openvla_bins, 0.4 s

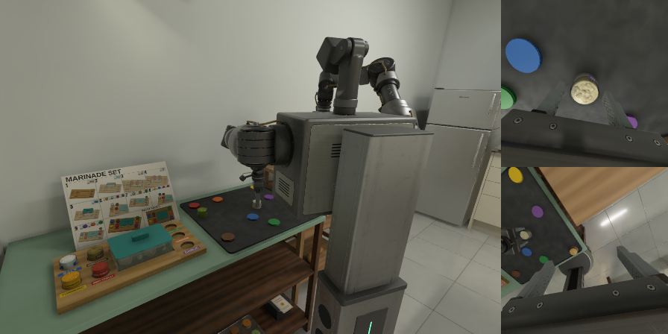R 371 -170 1320, -3 95 30, 95 -7 31, 110. L 35 178 1348, -3 96 29, -6 -30 95, 66. Base. Camera 1402, 3 -95 -30

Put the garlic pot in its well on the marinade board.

128 128 128 128 128 128 255 128 137 131 128 128 128 152 128 128 128
